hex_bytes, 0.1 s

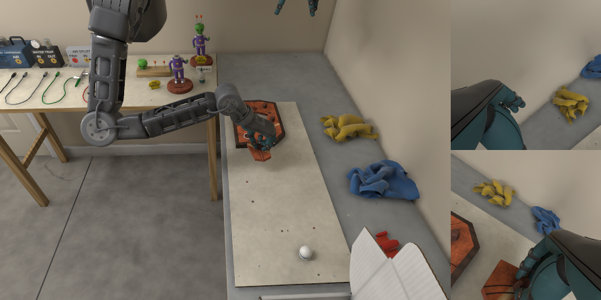R 117 655 676, 2 100 1, 100 -2 -3, 9, tips 15 33 124, 24 57 125, 6 56 124, -10 42 56. L 233 350 1004, 0 100 0, -100 0 6, 96, tips 15 12 123, 21 -106 124, 4 -106 125, -13 -107 122. Base. Camera 762, 0 71 71, 100 0 0

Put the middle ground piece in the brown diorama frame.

9657FB8047F680A87CFFF800800800800800800800800800800800800800800800800800800000800800800800800800800800800800800800800800800
